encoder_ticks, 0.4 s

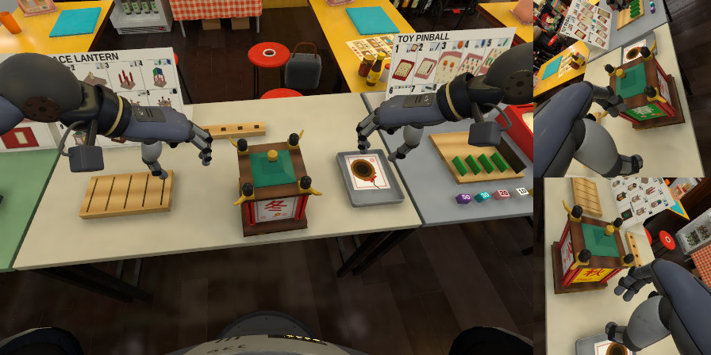R joints 70 72 -67 121 96 -61 -14, 445 -222 304, 0 0 -100, 50 87 0, 37, tips 15 21 124, 24 73 125, 6 73 126, -10 40 66, -21 39 59. L joints 95 68 -92 132 90 -53 4, 403 151 315, 1 0 -100, -48 88 -1, 62, tips 15 -8 124, 24 -85 125, 6 -85 125, -10 -41 66, -22 -40 59. Torso joints 793. Base. Head 0 56. Camera 121 0 692, 56 0 -83, 0 -100 0
2850,2873,1290,3428,3143,1357,1886,37,15,21,124,24,73,125,6,73,126,-10,40,66,-21,39,59,3126,2818,1005,3555,3073,1440,2097,62,15,-8,124,24,-85,125,6,-85,125,-10,-41,66,-22,-40,59,793,0,0,2048,2047,2686

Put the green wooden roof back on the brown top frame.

2850,2872,1289,3427,3142,1356,1887,37,15,21,124,24,73,125,6,73,126,-10,40,66,-22,39,59,3122,2878,1011,3576,3098,1433,2062,62,15,-8,124,24,-85,125,6,-86,125,-10,-41,66,-21,-39,60,793,0,0,2048,2046,2686
